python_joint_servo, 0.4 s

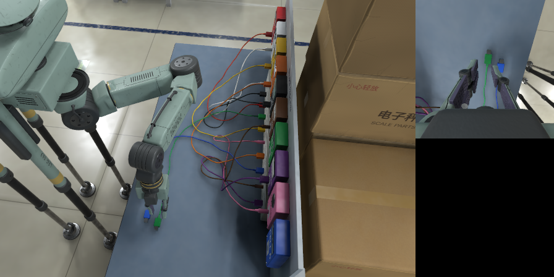R joints -31 95 77 131 -100 -87 -17, 521 -244 81, 2 -17 -98, -100 -10 -1, 28. Torso joints 615. Base. Camera 718 -568 975, -7 56 -82, 99 13 0
arm.servo_j([-0.543, 1.663, 1.339, 2.285, -1.737, -1.517, -0.292])
arm.gripper.move(0.028)
torso.move(0.615)
base.move(0.000, 0.000, 0.000)

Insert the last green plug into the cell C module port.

arm.servo_j([-0.533, 1.608, 1.418, 2.305, -1.669, -1.487, -0.191])
